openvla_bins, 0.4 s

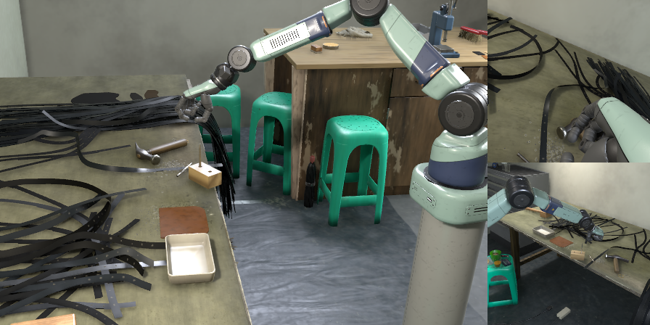R -152 -115 1734, -17 96 23, -98 -19 9, 5, tips 17 33 106, 18 62 108, 7 44 74, -10 41 66, -21 39 60. Camera 767, 3 -91 -41

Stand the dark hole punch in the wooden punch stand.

119 138 145 76 139 133 12 128 128 128 128 128 128 128 128 128 128 128 128 128 128 128
